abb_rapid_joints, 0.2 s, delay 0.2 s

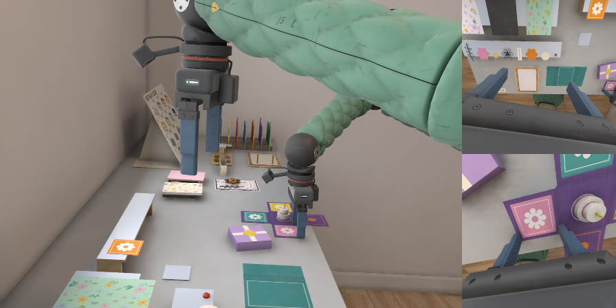R joints 110 42 -112 115 -78 78 -124, 680 -140 15, -5 -1 -100, 21 -98 0, 70. L joints 125 47 -106 86 112 -102 37, 816 350 324, 0 0 -100, 0 -100 0, 110. Torso joints 476. Base. Camera 661 925 490, 19 -95 -27, -98 -21 6
T_ROB_R: MoveAbsJ [110.1,42.2,-111.9,115.4,-77.7,78.1,-123.7], vmax, fine, tool0;
T_ROB_R: g_MoveTo 69.5;
T_ROB_L: MoveAbsJ [124.8,47.4,-105.7,85.7,112.0,-101.9,37.4], vmax, fine, tool0;
T_ROB_L: g_MoveTo 110.0;
Set_torso [476.1];
Set_base [0.0,0.0,0.0];

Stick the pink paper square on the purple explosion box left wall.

T_ROB_R: MoveAbsJ [110.3,42.0,-111.5,114.7,-78.1,78.1,-124.0], vmax, fine, tool0;
T_ROB_R: g_MoveTo 59.5;
